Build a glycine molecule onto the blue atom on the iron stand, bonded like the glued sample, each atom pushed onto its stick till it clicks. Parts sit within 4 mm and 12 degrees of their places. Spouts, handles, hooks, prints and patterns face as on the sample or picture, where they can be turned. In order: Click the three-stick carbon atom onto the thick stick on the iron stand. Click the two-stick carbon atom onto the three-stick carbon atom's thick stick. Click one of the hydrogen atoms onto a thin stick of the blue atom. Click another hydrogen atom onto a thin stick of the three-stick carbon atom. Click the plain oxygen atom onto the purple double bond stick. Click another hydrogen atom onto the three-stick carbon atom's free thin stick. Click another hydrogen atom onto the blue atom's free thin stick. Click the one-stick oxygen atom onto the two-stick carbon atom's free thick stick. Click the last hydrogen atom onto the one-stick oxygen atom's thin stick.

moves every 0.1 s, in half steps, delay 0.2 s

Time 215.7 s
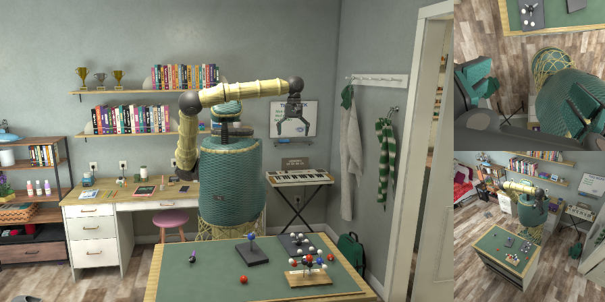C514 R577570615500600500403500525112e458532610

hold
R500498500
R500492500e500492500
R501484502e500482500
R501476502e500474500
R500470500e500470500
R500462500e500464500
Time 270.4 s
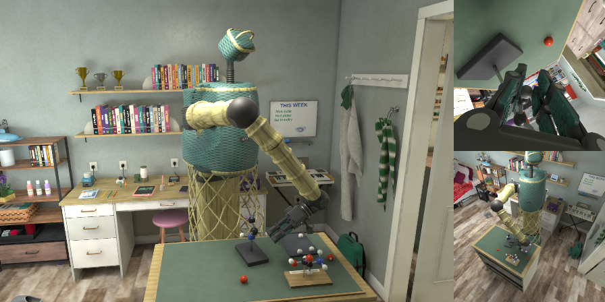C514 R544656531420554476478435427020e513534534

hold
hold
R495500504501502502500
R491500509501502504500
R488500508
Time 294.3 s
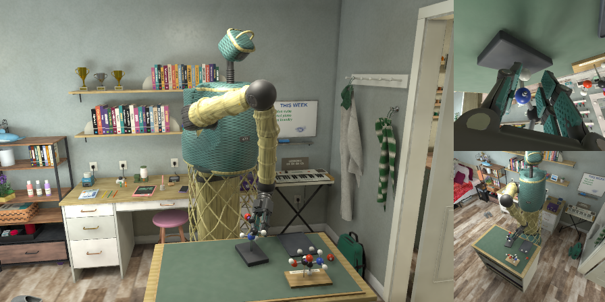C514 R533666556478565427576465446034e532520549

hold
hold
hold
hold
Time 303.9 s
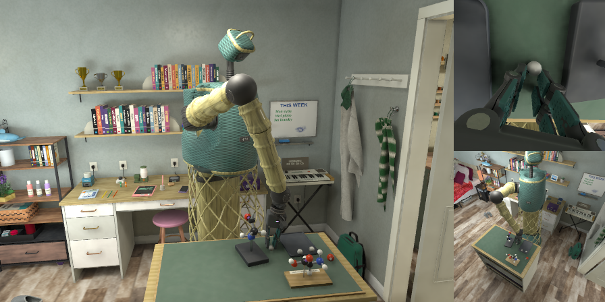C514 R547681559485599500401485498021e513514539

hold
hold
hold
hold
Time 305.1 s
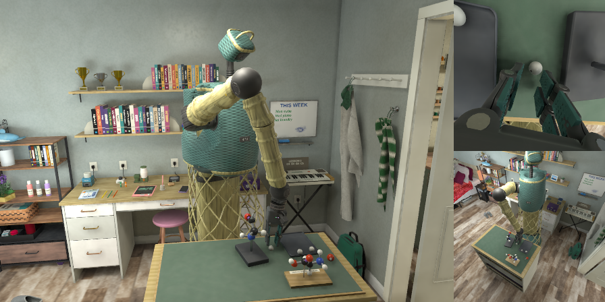C514 R549675558489599488401488496030e521505547

R540466476467488490500
R547474470467486490500
R551486468466486488500
R552494468465486489500
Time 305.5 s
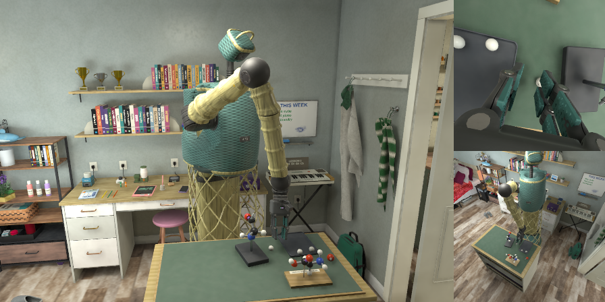C514 R558667553499593464401494488030e527499555

R551502470465486489500
R550506473466488488500
R545512477469488489500
R538516481474488492500e517554488
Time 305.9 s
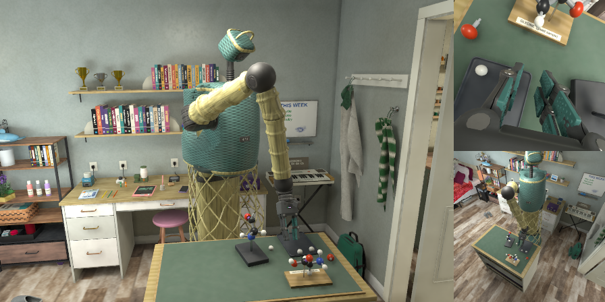C514 R569667546511581443402499479030e534506557

R525514487481492494500e498552475
R514510491488496496500e492538477
Re494520487
R501502502497500499500
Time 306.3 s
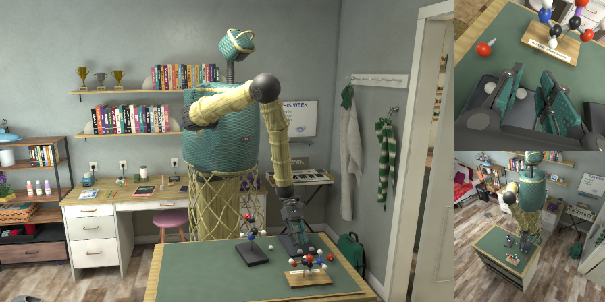C514 R575670543519571432404500473030e536515554

hold
hold
hold
hold
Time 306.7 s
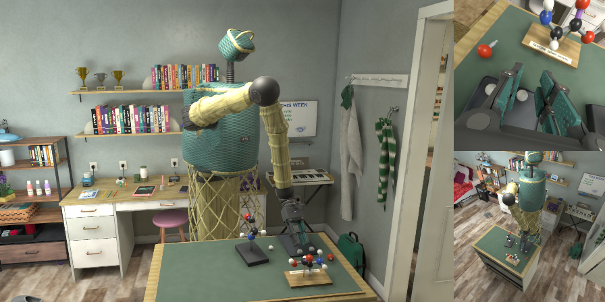C514 R575670543519570432404500473030e536517553

R499500498
R497502499
hold
R500500500
hold
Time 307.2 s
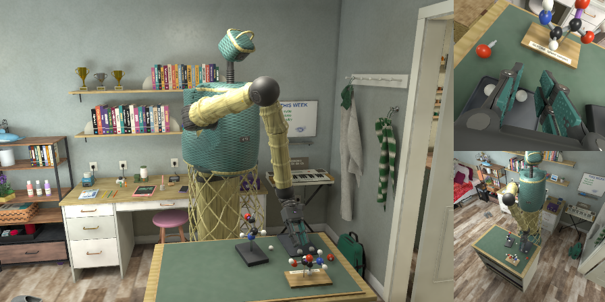C514 R575670543519571432404500474030e536517553

hold
R503508501
R503516503
R503526503
R503532503
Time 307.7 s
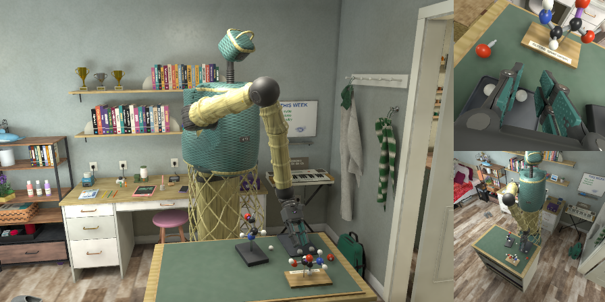C514 R575671543519571432404500474030e536518553

R503528503
R501518502
hold
hold
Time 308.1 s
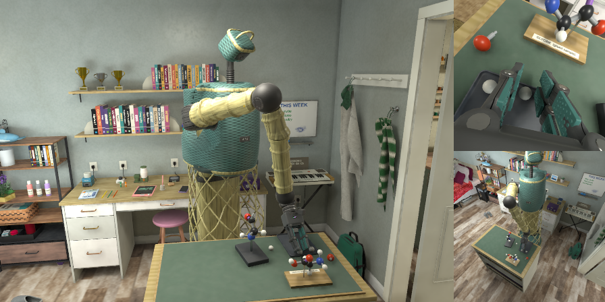C514 R576677543519571432404500474030e538524553

R500500500500500500470
R500500500
hold
hold
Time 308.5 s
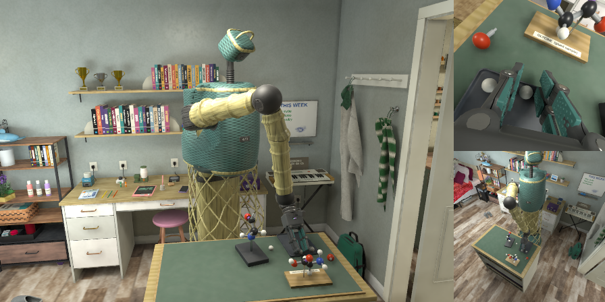C514 R576678543519571432404500474021e538524553

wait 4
R501498502
hold
hold
hold
R500490500501500497500
R497476499505498496500
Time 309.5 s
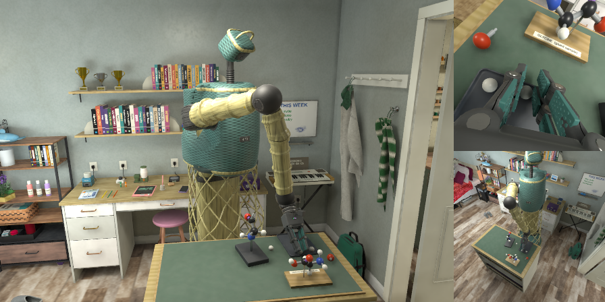C514 R576678543519571432404500474021e538524553

R492454494512498492500
R486434490518498485500
R477416482523498482500
R468408475525498479500
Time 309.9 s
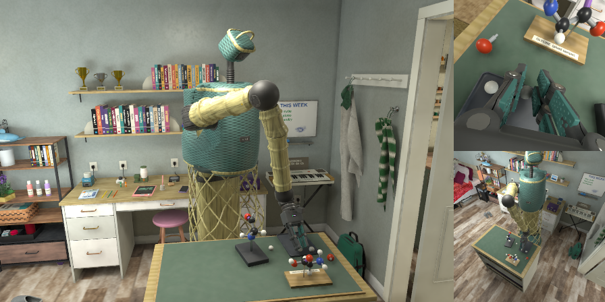C514 R575670543523573436404506473021e528514549

R459412472524498477500e350416462
R453420467527498478500e342430468
R448432465525496479500
R443442462523498480500
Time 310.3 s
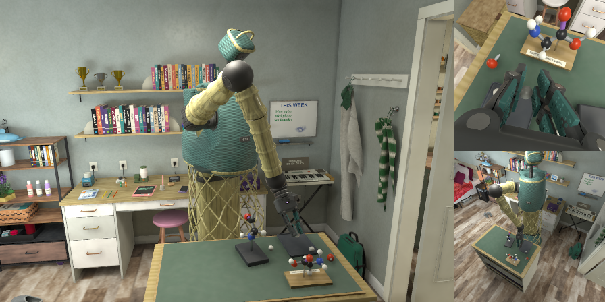C514 R567652537536579450407526474021e497496541

R440450459523498482500
R437456458523498482500
R435462456523498480500
R429468456523498480500
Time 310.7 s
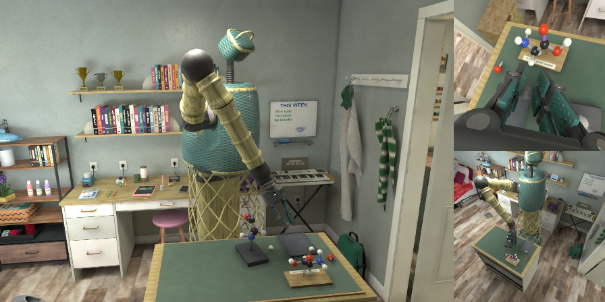C514 R555639529548580465412543479021e460492536

R425474453525496479500
R423482452525496479500
R418490451527498478500
R415498455528498478500
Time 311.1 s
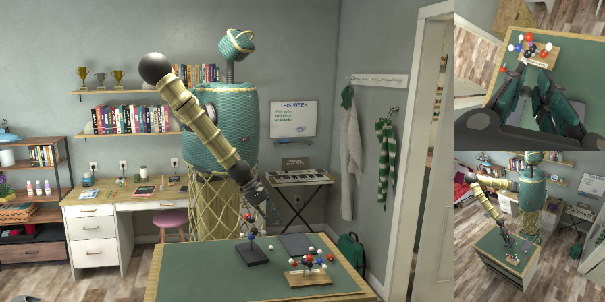C514 R539633519561577480421559486021e423498538

R416506456528498476500
R420520463528498476500
R429532475530498475500
R445542493530496475500e430596513
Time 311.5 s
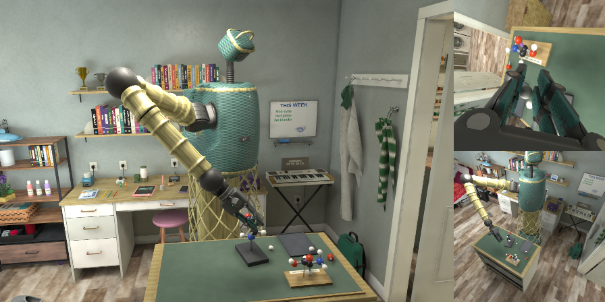C514 R521633509574568496432574499021e395514543

R464552512528498476500e449598506
R485558532528498476500e475590496
R505558547526498477500e501574485
R521552550523498480500e515564480
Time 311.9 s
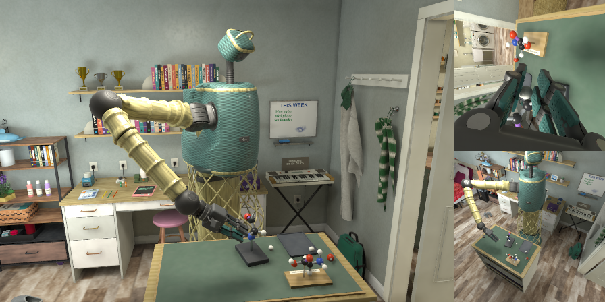C514 R510643508584552512446583515021e384534544

R527542548518498484500e519554481
R523528537513500489500e515538487
R514516523506500494500e508528493
R508506510503500497500e503512497
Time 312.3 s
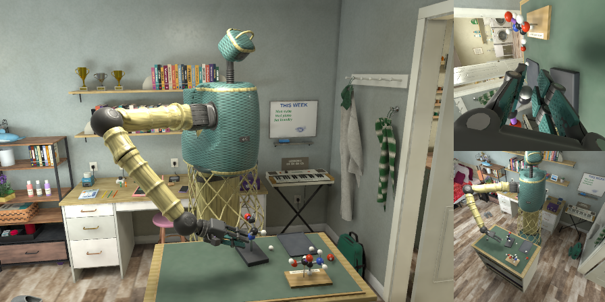C514 R514654518591537520458587527021e387545541

R503502503e500506500
hold
hold
hold
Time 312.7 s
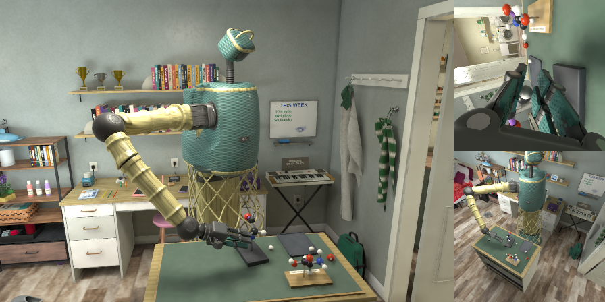C514 R515656520591535521460587530021e388548541

hold
R502500506
R505502509498498501500
R506500511
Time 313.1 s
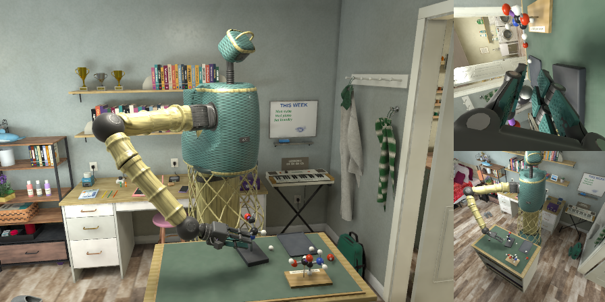C514 R515655521591535521460587530021e388547541

R507500508
R507498508
R508498510
R508500512
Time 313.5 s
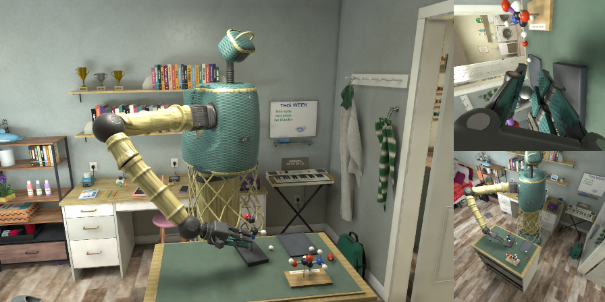C514 R516656522591535522460587528021e388548540

R510500511
R506500506
hold
hold
R501498504
